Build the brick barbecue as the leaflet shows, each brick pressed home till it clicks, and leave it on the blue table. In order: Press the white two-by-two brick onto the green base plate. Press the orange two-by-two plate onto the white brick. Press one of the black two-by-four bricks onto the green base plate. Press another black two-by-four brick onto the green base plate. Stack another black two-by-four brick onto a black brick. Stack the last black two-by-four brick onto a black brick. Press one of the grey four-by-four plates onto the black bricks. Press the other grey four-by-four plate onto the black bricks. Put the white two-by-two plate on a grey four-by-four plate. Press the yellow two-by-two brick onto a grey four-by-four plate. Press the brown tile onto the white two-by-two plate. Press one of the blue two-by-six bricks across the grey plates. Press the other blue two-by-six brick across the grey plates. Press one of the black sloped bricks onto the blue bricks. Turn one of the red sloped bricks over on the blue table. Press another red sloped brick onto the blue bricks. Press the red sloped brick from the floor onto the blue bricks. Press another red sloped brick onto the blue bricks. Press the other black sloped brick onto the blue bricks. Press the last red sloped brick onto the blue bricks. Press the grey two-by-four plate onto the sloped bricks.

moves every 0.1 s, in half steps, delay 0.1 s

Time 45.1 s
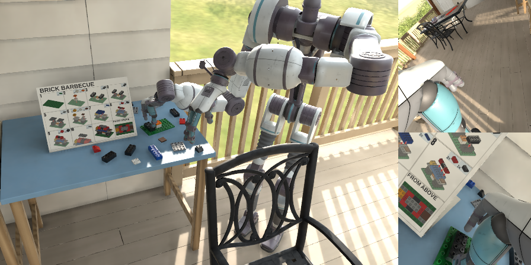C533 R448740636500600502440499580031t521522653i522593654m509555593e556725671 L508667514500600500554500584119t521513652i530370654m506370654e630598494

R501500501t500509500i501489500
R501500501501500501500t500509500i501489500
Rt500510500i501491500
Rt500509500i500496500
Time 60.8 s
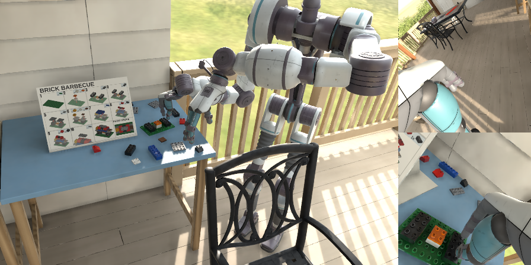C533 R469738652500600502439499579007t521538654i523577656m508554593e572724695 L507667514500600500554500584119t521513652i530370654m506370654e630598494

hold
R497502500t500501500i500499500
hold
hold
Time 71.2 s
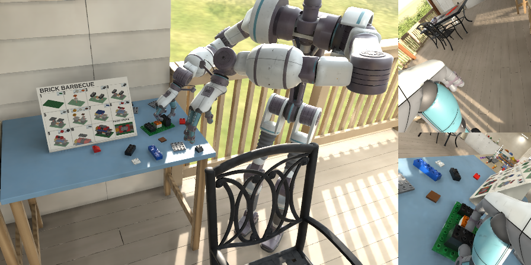C533 R466747652497600498421496439016t524533633i526582636m508555579e549668764 L508666514500600500554500584119t521513652i530370654m506370654e630597495

R499468496500502500500t500494501i499505499m500500501
R493448487500506500500t501491501i499510499m500499507
R475450457500518500500t500492500m500500507
R459470429500528500500t500497499m500500507e456576431
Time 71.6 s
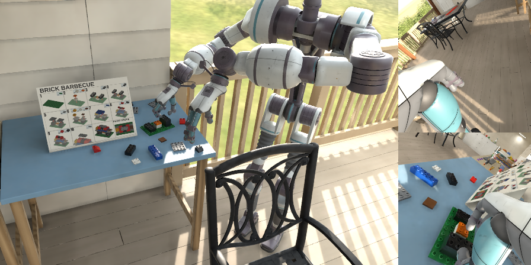C533 R465739650497600498419496441026t524525634i525590635m508554583e548668764 L508666514500600500554500584119t521513652i530370654m506370654e630597495

R448486409500536500500i500501500m500500507e442596406
R445492406501536501500m500500506
R447494404501536501500m500500504
R449496407501536501500m500500502
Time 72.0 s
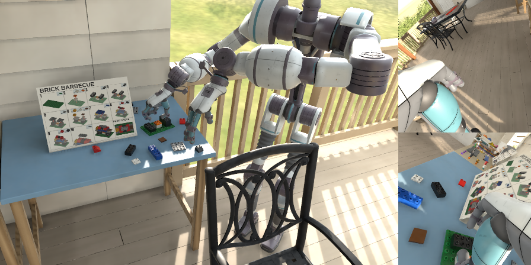C533 R455736632496600498407496463029t524524633i525592635m508555591e539685747 L508667514500600500554500584119t521513652i530370654m506370654e630598495

R451502409501536501500
R449508407501536501500m500500501
R448514406501538501500e455558361
R447518404500538500500e459548359
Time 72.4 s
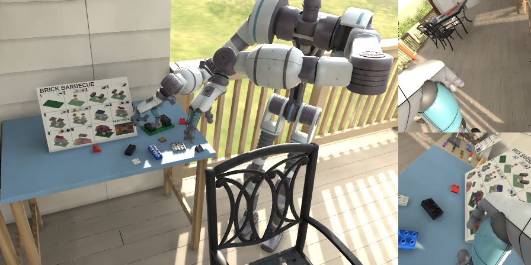C533 R445737613496600500401496487029t524524633i525592635m508554593e528700721 L508666514500600500554500584119t521513652i530370654m506370654e630597495

R447522407500536500500
R449524410501536501500
R458522421501532501500
R466518436500524503500
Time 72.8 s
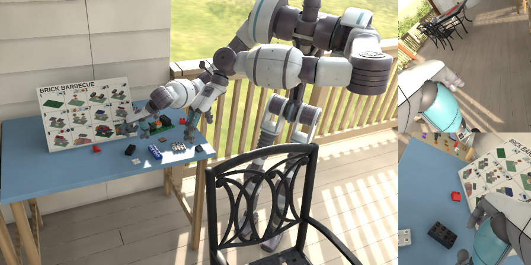C533 R434741595496600501401496514029t524524633i525592635m508554593e521709692 L508667514500600500554500584119t521513652i530370654m506370654e630597495

R481510463500514503500
R493506487
R500502500
hold
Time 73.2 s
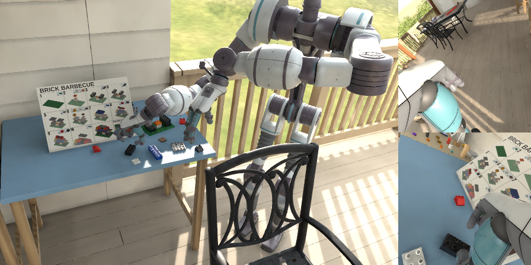C533 R431743588496600502403495522029t524524633i525592635m508554593e519711678 L508667514500600500554500584119t521513652i530370654m506370654e630597495

R500502500
R500516500
R500530500
R500538500
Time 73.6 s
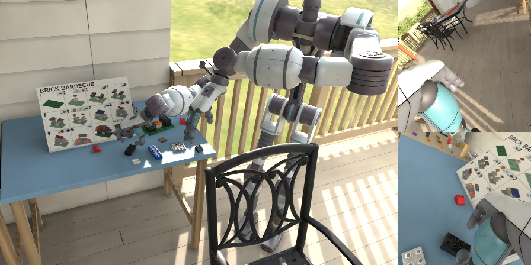C533 R431745588495600502403495522029t524524633i525592635m508554593e520711678 L508667514500600500554500584119t521513652i530370654m506370654e630597495

R500536500501500501500e504502504
R500532500
R500526503
R499514501
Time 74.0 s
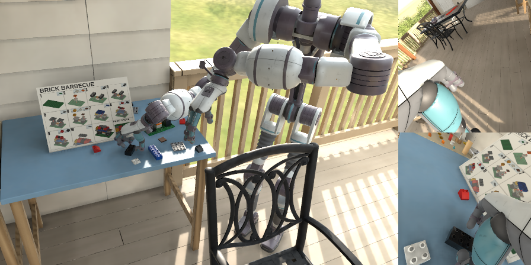C533 R431752588495600502403494522029t524524633i525592635m508554593e521712679 L508667514500600500554500584119t521513652i530370654m506370654e630597495

R500506500
R500500500
hold
Rt500501500i500499500
Rt500505500i500495500
R499500499t500508500i501492500
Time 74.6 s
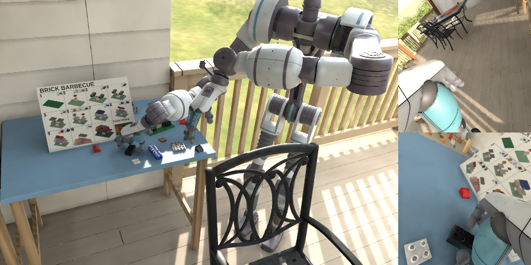C533 R431753588495600502403494522029t524524633i525592635m508554593e521712679 L508667514500600500554500584119t521513652i530370654m506370654e630597495

Rt500510500i501490500
Rt500510500i501490500
Ri500495500
Rt500496499i500499499
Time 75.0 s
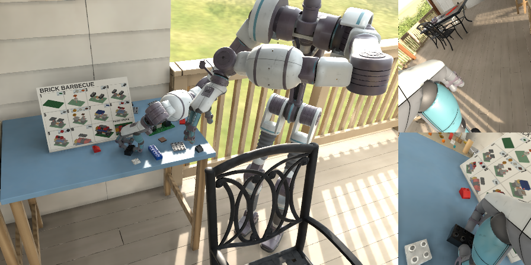C533 R431753588495600502403494522014t524534634i526582635m508554593e521712678 L508667514500600500554500584119t521513652i530370654m506370654e630597495

Rt501501497i501493496m500500497
Rt501507496i502488494m500499496
Rt501511496i502489495m500500496
Rt501513495i502486495m500500496
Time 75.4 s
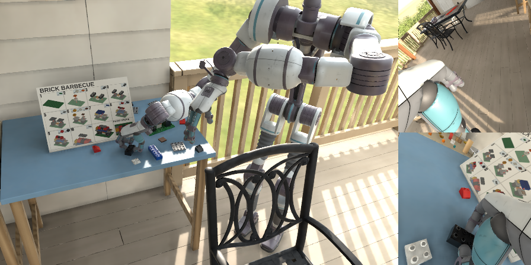C533 R431753588495600502403494522014t524533633i526580634m508554590e521712678 L508667514500600500554500584119t521513652i530370654m506370654e630597495

R500496500t501513495m500500496
R500492500m500500496
R500480500m500500496
R500472500
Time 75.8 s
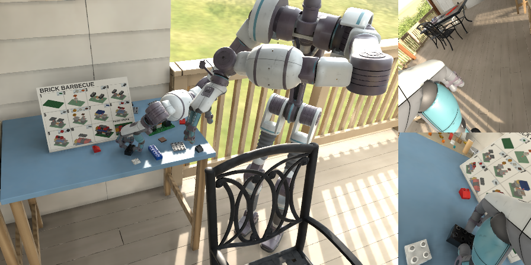C533 R431752588495600502403494522013t525534633i526580635m508554585e521712678 L508667514500600500554500584119t521513652i530370654m506370654e630597495

R500466500i503485494m500500496
R500468500
R500478500
Rm500501498
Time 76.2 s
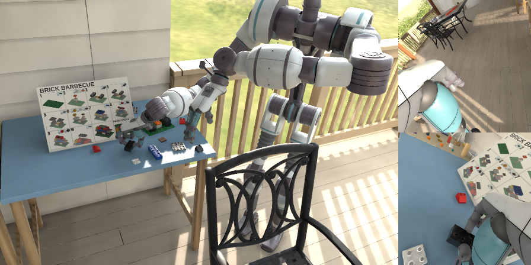C533 R431746588495600502403494522013t525534633i527580635m509554581e520711678 L508667514500600500554500584119t521513652i530370654m506370654e630597495

hold
hold
R512492530500484500500
R523482561500468500500e504480610
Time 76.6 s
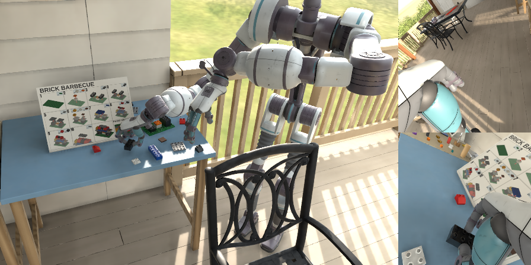C533 R431745588495600502402494521013t525534633i527580636m509555579e520711678 L508667514500600500554500584119t521514652i530370654m506370654e630597495

R531476590500454500500e506464653
R534474598499450499500e508448664
R536480601500448497500e518440663
R535486597500450497500e548458637
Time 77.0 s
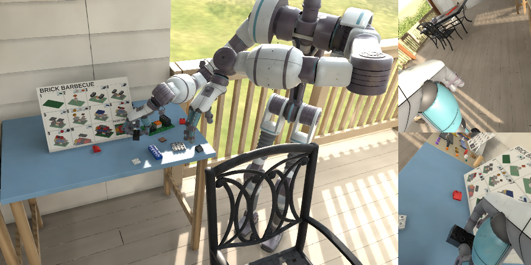C533 R437741606494600501401495490013t525534633i527580636m509555579e521705704 L508666515500600500554500584119t521514652i530370654m506370654e630598495

R534492595500450497500e577480609
R535498597499450499500e574466609
R535502597500450500500e549434620
R531506593500452500500e527410621
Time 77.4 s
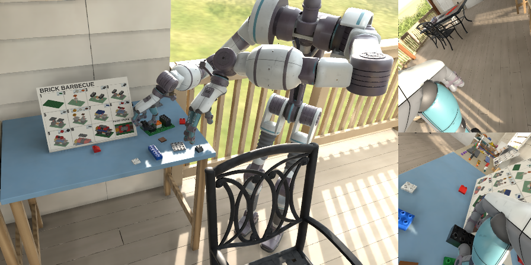C533 R444739625495600500410496456013t525534633i527580636m509555579e533697729 L508667514500600500554500584119t521513652i530370654m506370654e630598494

R521520568499466499500e517430584
R509532536499484499500
R503534511
R500526500
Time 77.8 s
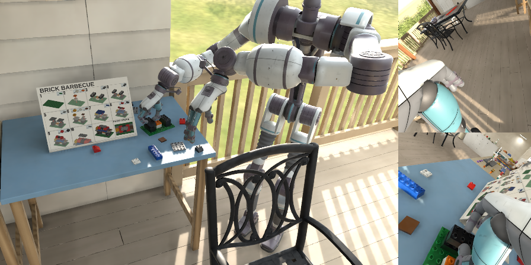C533 R448744637496600498421496439013t525534633i527580636m509555579e537685746 L508667515500600500554500584119t521514652i530370654m506370654e630598495

R500516500501500499500
R501508501
hold
hold
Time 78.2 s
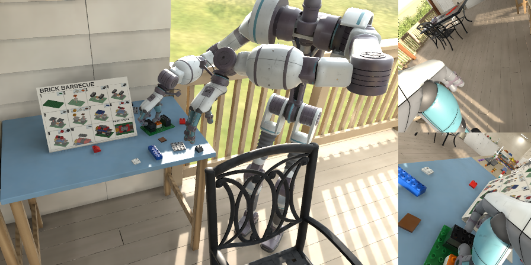C533 R448746637496600499421496439013t524534633i527580636m509555579e537685746 L508666514500600500554500584119t521514652i530370654m506370654e630598495

R501502501499502499500
R500500503
hold
R499500504
